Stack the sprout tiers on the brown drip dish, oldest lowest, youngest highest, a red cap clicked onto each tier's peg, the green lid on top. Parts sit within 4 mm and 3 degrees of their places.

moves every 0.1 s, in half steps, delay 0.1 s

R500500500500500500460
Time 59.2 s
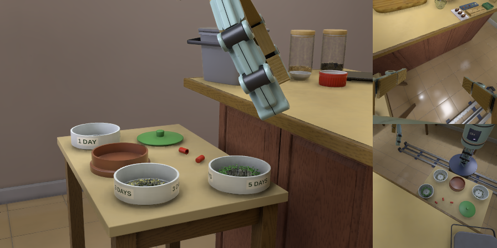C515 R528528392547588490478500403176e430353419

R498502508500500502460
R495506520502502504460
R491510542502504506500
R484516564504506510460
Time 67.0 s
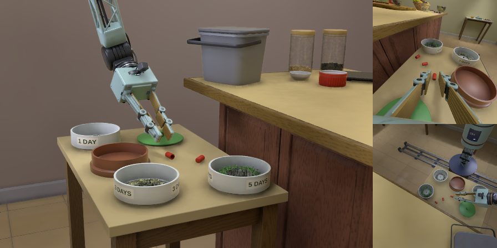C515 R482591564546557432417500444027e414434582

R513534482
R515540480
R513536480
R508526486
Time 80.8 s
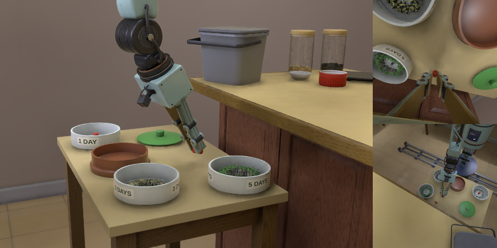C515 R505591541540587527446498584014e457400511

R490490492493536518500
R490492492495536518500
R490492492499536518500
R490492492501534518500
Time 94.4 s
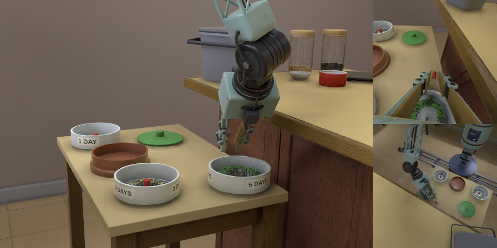C515 R529589535490577563599500516028e476424473

R496526510
R496540516
R495544518
R496538516
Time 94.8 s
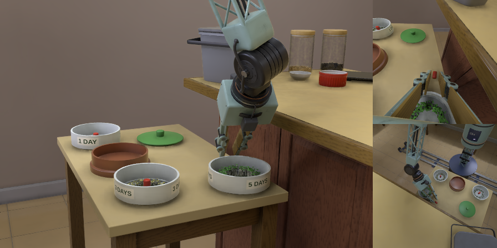C515 R528595537489577563599500516028e477428475

R498528512
R500516506
R500510504
hold
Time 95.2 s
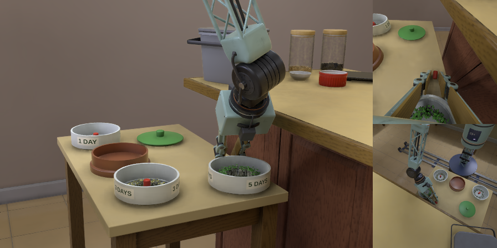C515 R528600540489577563599500516028e478434477

hold
hold
R500502500500502500490
R500502500500502500472
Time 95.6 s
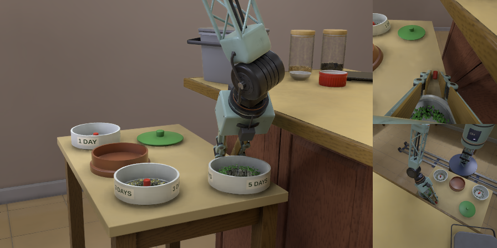C515 R528600540490577563599500516028e478434477

R500502500500500500500
hold
hold
hold
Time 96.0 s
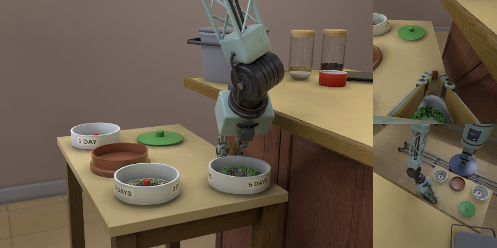C515 R528601540490577563599500516015e478434477

hold
hold
R500496500
R500490500496498498500
R500482500492496492500
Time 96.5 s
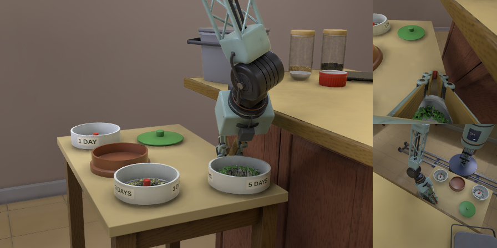C515 R528600540490577563599500516014e478433477

R500478500486494488500
R496476498480492483500
R494472498475490481500
R490470496471488477500
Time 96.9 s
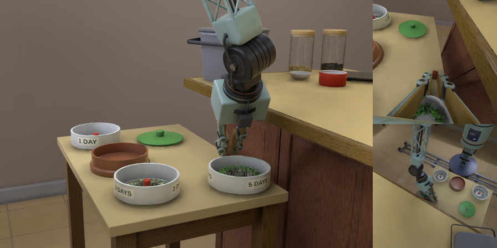C515 R527596539496583556597491521014e475424481

R488470496469486477500
R486474496469484477500
R484476496469484477500
R480478493469484477500
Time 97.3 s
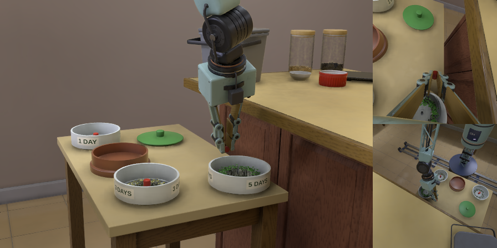C515 R525590538506592538592480533014e467409490

R478480493469482477500
R476482493471482477500
R472486491471482479500
R468488489471482479500
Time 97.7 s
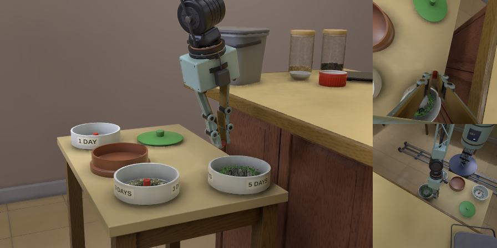C515 R521585537519596521583473549014e459398501

R468492489471480479500
R466496487471480477500
R464500485473480479500
R460506485473480479500
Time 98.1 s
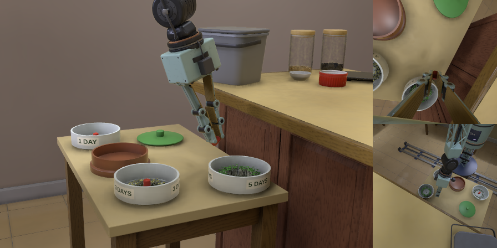C515 R516583535532595507570472566014e452392511

R466504485471478479500
R468506489471478479500
R468508487471478481500
R470510489473478481500
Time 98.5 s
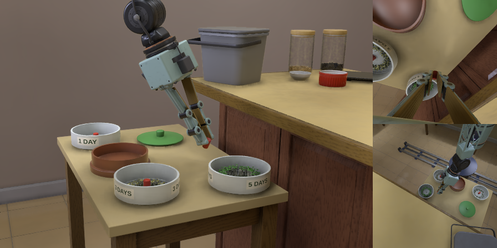C515 R509583532545589496554476581014e448393521

R472516491475478481500
R476520491475476481500
R478522493475476479500
R480526493475476479500
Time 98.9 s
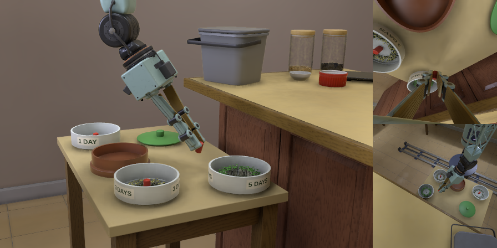C515 R504586530558581490536486592014e445399531

R482528495477476479500
R488532496479478479500
R492534498481480481500
R496536500484484484500
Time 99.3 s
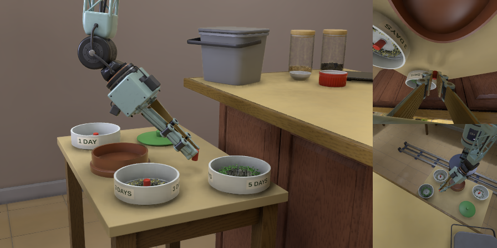C515 R500592529570570489518498598014e446413541

R498534500490488488500
R498528500
R498522500498498498500
R500514500
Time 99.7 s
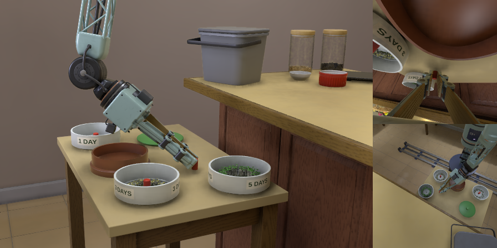C515 R500599529576564490511503599014e448426546

R500510500500500500510
R500504500500500500509
hold
hold
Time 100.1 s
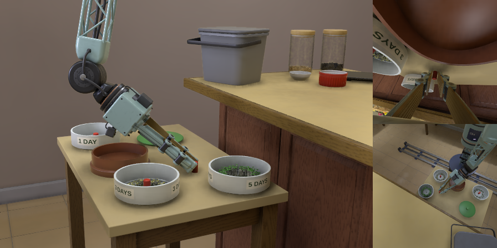C515 R500600529576564489511504599024e448429547

hold
hold
R502498498502500506500
R504496498504500514500
R508494498505500524500
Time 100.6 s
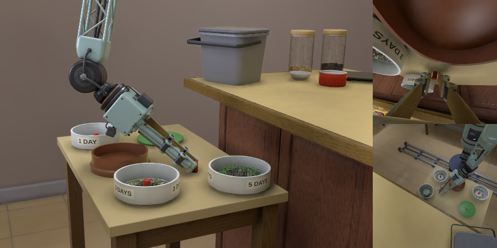C515 R500600529575565490511504599024e448428546

R508494498507500534500
R510492496509500538500
R510492496509500538500
R508494498507500532500
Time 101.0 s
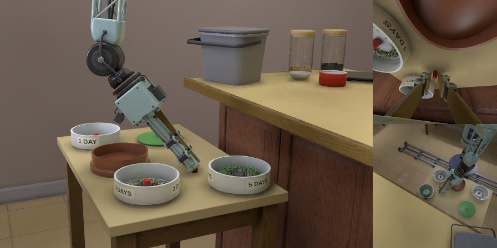C515 R502599528561579492511502599024e451414535

R506494500505500524500
hold
hold
R500500500502498502500
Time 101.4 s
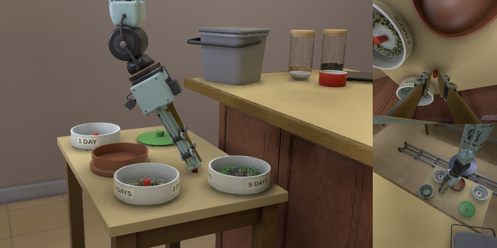C515 R503598528547588494511501599024e452406527

R500500500502498502476
R500500500500500500500
hold
hold
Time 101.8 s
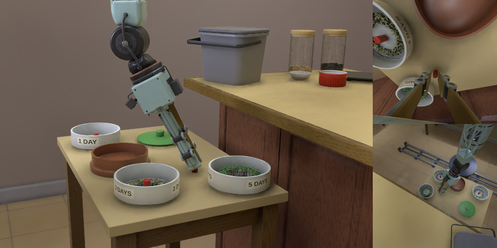C515 R503598528546589495510500599022e452406526

hold
hold
hold
hold
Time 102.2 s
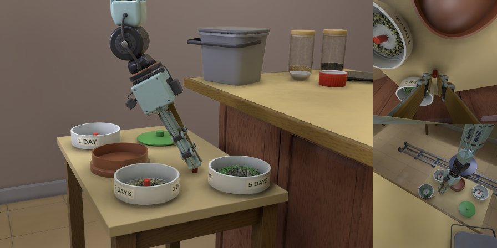C515 R503598528547588495511500599014e452406526

R500494500
R502488498502498500500
R506474494502496500500
R514460488502492500500
R529448479502490500500
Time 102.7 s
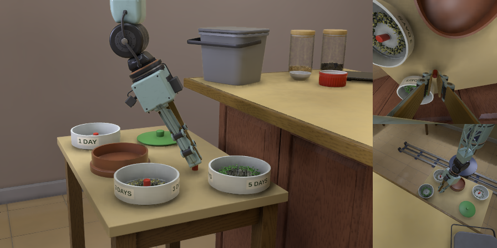C515 R504596528547588496509499600014e452404524

R545442467502486500500
R561446456502484500500
R572456446502484500500
R578478444500484498500
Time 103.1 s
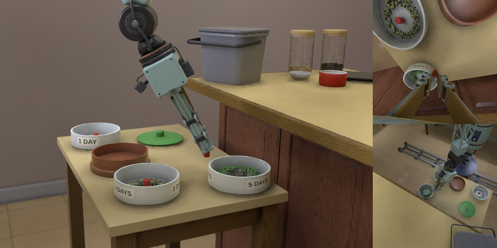C515 R512584521547588501500499600014e453393511

R572494446498484498500
R557510458498486498500
R539518471498490498500
R520518485498494498500
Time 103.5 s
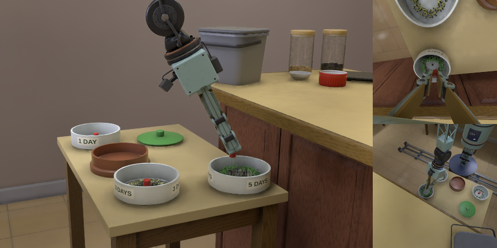C515 R527582510546589506488499599014e458393496

R508514494500496498500
hold
R500502500
hold
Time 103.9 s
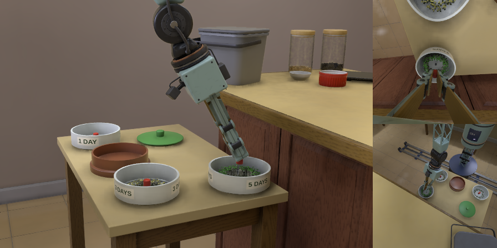C515 R530585508547588507484500599014e461396493

hold
hold
R500516500498500502500
R500534500
R498548500
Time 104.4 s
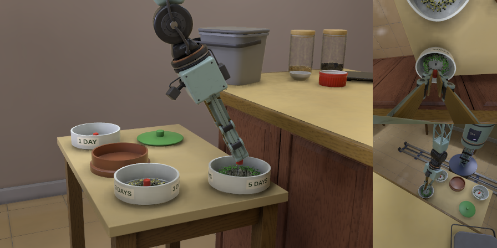C515 R530586508546589507484500599014e461397494

R498548500
R500538500500500500500
R502530500
R502522500500500502500
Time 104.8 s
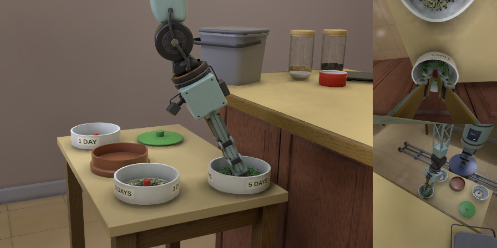C515 R530596508545589506484501599014e465406495

R502526500500500504500
R502532500
R502536500
hold
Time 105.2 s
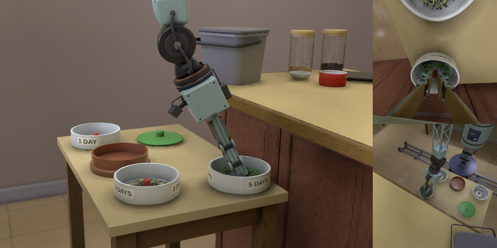C515 R530597508545589506485501599014e465407495

hold
R500522500
R498510500500500500500
R498502500500500500500
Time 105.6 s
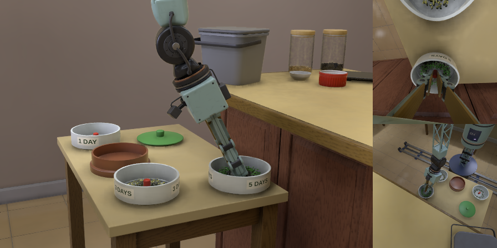C515 R530597508545589507484501599014e465407495

R498494500
R498492500
R500492500
hold
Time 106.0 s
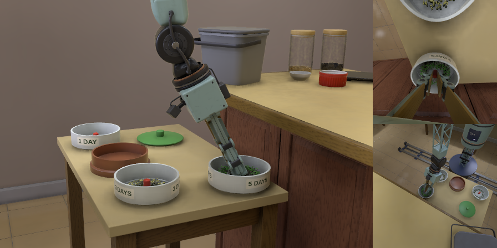C515 R530596508545589507484501599014e465406495

hold
hold
R500502500
R500506500500500500510
R500506500500500500507
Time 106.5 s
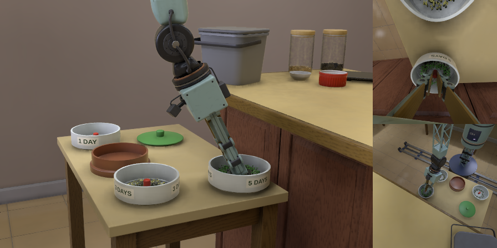C515 R530596508545589507484501599014e465406495

hold
hold
hold
hold
R500490500500500498500
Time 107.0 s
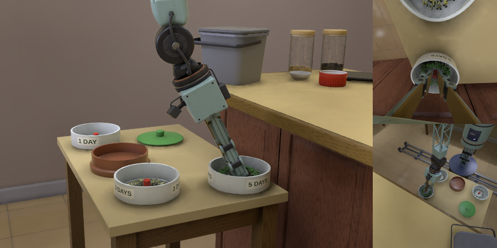C515 R530596508545589507484501599022e465406495

R498478500
R496454508502498496500
R491440522502496496500
R483440544500492496500
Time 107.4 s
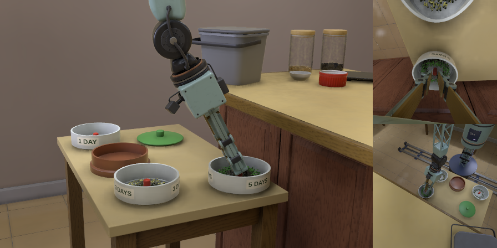C515 R530592509547588507484500599022e463402495

R478454561500490496500
R476482565500488498500
R482502557500490498500
R491514538500494500500
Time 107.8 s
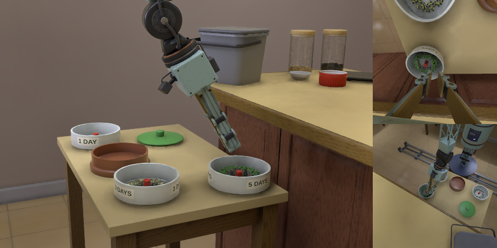C515 R525582520549587511477501597022e457394501

R495514520502496500500
hold
hold
hold
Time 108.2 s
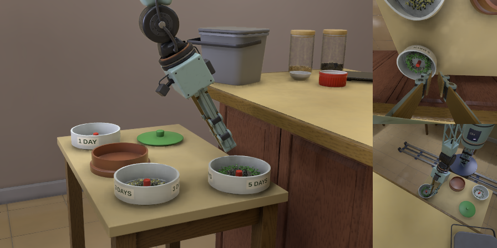C515 R524584525549586512474501597022e457396505

hold
hold
R502510500
R506520500
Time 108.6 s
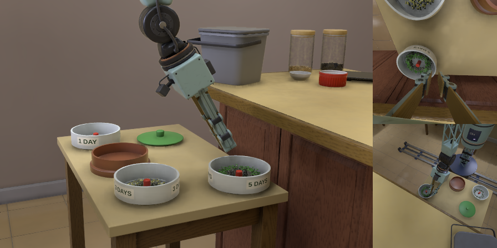C515 R524584525549586513474500597022e457396505

R508530500500500502500
R506532500
R506526502
R504514502
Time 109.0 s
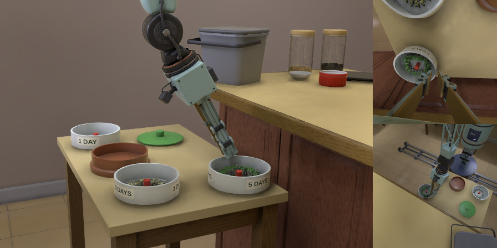C515 R525590525548587513474500597022e460401505

hold
hold
R500502500500500500478
hold
